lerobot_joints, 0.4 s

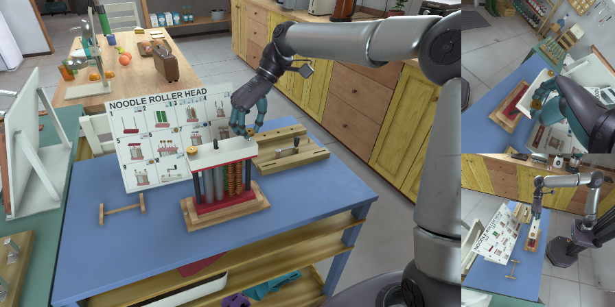R joints 16 29 27 74 24 81 -95, 531 125 257, 0 0 -100, -16 99 0, 20, tips 15 28 124, 24 62 125, 6 65 125, -10 43 56, -22 41 51. Torso joints 605. Base. Camera -16 361 645, 75 -25 -61, -34 -94 -3
{"j1.pos": 16.2, "j2.pos": 29.1, "j3.pos": 27.4, "j4.pos": 73.9, "j5.pos": 24.1, "j6.pos": 81.3, "j7.pos": -95.2, "grip.pos": 21, "thumb_x.pos": 15.1, "thumb_y.pos": 28.3, "thumb_z.pos": 123.9, "index_x.pos": 24.0, "index_y.pos": 61.8, "index_z.pos": 125.4, "middle_x.pos": 6.2, "middle_y.pos": 64.5, "middle_z.pos": 124.8, "ring_x.pos": -10.0, "ring_y.pos": 43.4, "ring_z.pos": 55.7, "little_x.pos": -21.7, "little_y.pos": 41.4, "little_z.pos": 51.2, "t1.pos": 605.3, "forward.pos": 0.0, "left.pos": 0.0, "turn_left.pos": 0.0}

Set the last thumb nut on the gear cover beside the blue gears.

{"j1.pos": 16.3, "j2.pos": 29.5, "j3.pos": 27.3, "j4.pos": 75.2, "j5.pos": 24.1, "j6.pos": 79.9, "j7.pos": -96.0, "grip.pos": 5, "thumb_x.pos": 15.8, "thumb_y.pos": 40.7, "thumb_z.pos": 120.7, "index_x.pos": 22.9, "index_y.pos": 55.8, "index_z.pos": 123.5, "middle_x.pos": 6.2, "middle_y.pos": 58.7, "middle_z.pos": 122.8, "ring_x.pos": -10.3, "ring_y.pos": 42.9, "ring_z.pos": 55.8, "little_x.pos": -21.0, "little_y.pos": 40.5, "little_z.pos": 52.1, "t1.pos": 605.3, "forward.pos": 0.0, "left.pos": 0.1, "turn_left.pos": 0.0}
